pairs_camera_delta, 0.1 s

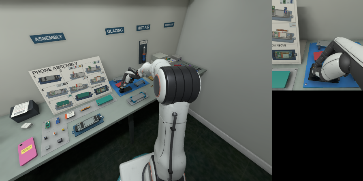R -122 -39 840, -55 74 39, -32 -62 72, 0, tips 22 56 176, 23 75 178, 9 64 89, -14 60 80, -31 60 72. Camera 581, 0 -76 -65

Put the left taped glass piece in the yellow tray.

position x=+32 y=-13 z=+2 rotation rx=-0.1 ry=+0.8 rz=+0.6 thumb thumb_x=+1 thumb_y=+10 thumb_z=-3 index index_x=+2 index_y=-11 index_z=-4 middle middle_x=+0 middle_y=+0 middle_z=+0 ring ring_x=-1 ring_y=+1 ring_z=-1 little little_x=+1 little_y=+0 little_z=+0
